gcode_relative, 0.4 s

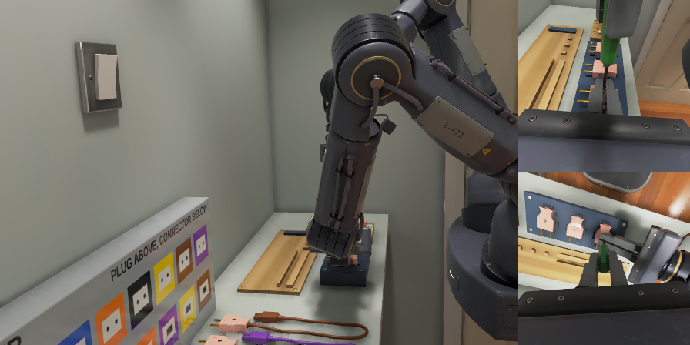R 376 1 162, 1 0 -100, -35 94 -1, 15. L 377 6 69, 1 -92 -40, -100 -1 0, 3. Base. Camera 269 1054 417, 25 -95 -18, -97 -25 -5

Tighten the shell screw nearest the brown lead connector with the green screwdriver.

T1 G91 G1 X0.5 Y-1.7 Z-0.2 A0.0 B0.0 C0.0 S0.0
T2 G91 G1 X0.4 Y-1.6 Z-0.2 A0.0 B0.0 C0.0 S0.9
